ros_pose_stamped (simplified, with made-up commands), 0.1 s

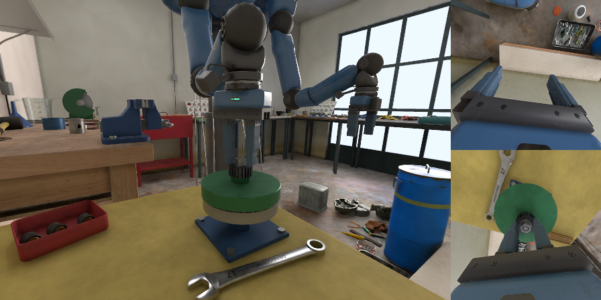R 582 -321 154, 0 0 -100, -86 -51 0, 32. L 493 237 163, 0 0 -100, 0 100 0, 94. Base. Camera 906 -532 248, -86 47 -20, 48 88 1
right_pose: {position: {x: 0.5817, y: -0.3206, z: 0.1535}, orientation: {x: 0.870, y: -0.493, z: 0.001, w: 0.002}}
right_gripper: {position: 0.0322}
left_pose: {position: {x: 0.4932, y: 0.2372, z: 0.1627}, orientation: {x: 0.000, y: 1.000, z: 0.000, w: 0.001}}
left_gripper: {position: 0.0940}
base: {forward: 0.0000, left: 0.0000, turn_left: 0.000}

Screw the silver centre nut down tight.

right_pose: {position: {x: 0.5821, y: -0.3206, z: 0.1534}, orientation: {x: 0.869, y: -0.494, z: 0.001, w: 0.002}}
right_gripper: {position: 0.0002}
